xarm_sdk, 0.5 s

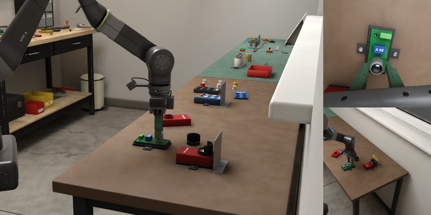R 595 -111 898, 0 0 -100, 41 91 0, 34. Base. Camera 187 -1327 1341, 31 91 -27, 95 -32 1
arm.set_servo_cartesian([594.9, -111.3, 897.7, -179.9, 0.1, 155.7])
arm.set_gripper_position(266)
base.move(0.0, 0.0, 0.0)

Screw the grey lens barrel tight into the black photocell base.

arm.set_servo_cartesian([595.1, -112.0, 897.1, -179.8, 0.0, 153.5])
arm.set_gripper_position(158)
base.move(-0.1, -0.1, 0.0)
